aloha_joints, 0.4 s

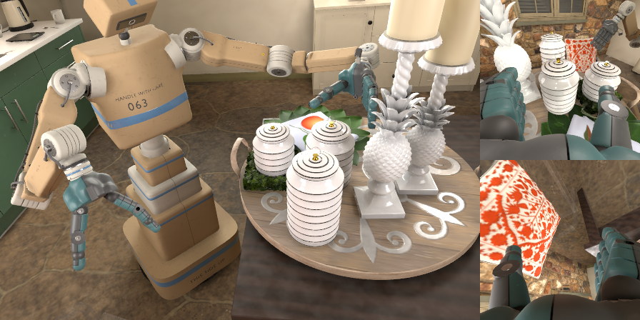R joints 36 44 115 44 -109 -63, 595 -340 162, 49 0 -87, 0 100 0, 156, tips 0 -96 181, 43 93 184, 14 93 184, -14 93 184, -43 93 184. L joints 51 57 39 117 -98 9, 662 430 245, 35 -90 -27, -93 -37 0, 156, tips 0 96 180, 43 -93 184, 14 -93 184, -14 -93 184, -43 -93 184. Torso joints 371. Camera 1268 -374 802, -67 43 -60, 60 79 -10
[0.889, 0.996, 0.672, 2.042, -1.711, 0.151, 1.00, 0.000, 0.096, 0.180, 0.043, -0.093, 0.184, 0.014, -0.093, 0.184, -0.014, -0.093, 0.184, -0.043, -0.093, 0.184, 0.627, 0.776, 2.008, 0.776, -1.903, -1.094, 1.00, 0.000, -0.096, 0.181, 0.043, 0.093, 0.184, 0.014, 0.093, 0.184, -0.014, 0.093, 0.184, -0.043, 0.093, 0.184, 0.371]

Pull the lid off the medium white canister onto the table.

[0.880, 1.019, 0.720, 2.073, -1.700, 0.182, 1.00, 0.000, 0.096, 0.181, 0.043, -0.093, 0.184, 0.014, -0.093, 0.184, -0.014, -0.093, 0.184, -0.043, -0.093, 0.184, 0.648, 0.808, 2.021, 0.811, -1.909, -1.069, 1.00, 0.000, -0.096, 0.181, 0.043, 0.093, 0.184, 0.014, 0.093, 0.184, -0.014, 0.093, 0.184, -0.043, 0.093, 0.184, 0.348]
